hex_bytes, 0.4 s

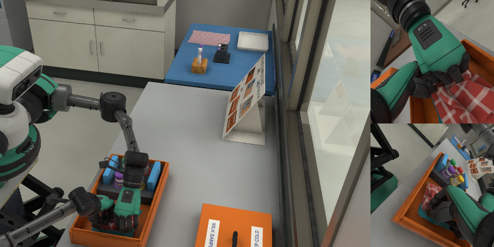R -240 967 863, 3 100 -1, 17 0 99, 1, tips 16 36 125, 21 52 126, 4 51 126, -13 49 122, -28 51 109. L -160 967 852, -3 100 1, 17 0 99, 0, tips 15 -38 124, 22 -53 126, 4 -54 125, -13 -49 122, -28 -51 109. Base. Camera 1014, 2 55 83, 100 -4 0

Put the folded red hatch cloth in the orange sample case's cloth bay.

800800800800800800BEB7F372E8268008B280E8088A58138068997FE81688C7F1800800800800800800BE37FE8DD81B7FE7547FD7FE7867FE80C7698018157687F1800800800
